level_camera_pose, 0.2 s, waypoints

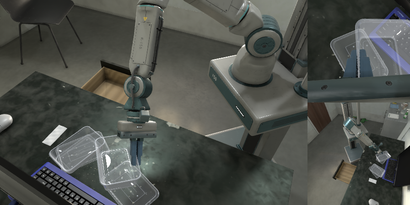R -63 679 425, -4 72 -69, -93 -29 -24, 4. Camera 1541, -1 71 70, 100 1 0
R484670356496572431407471476004

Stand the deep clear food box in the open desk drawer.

R481669363488572431405471486000
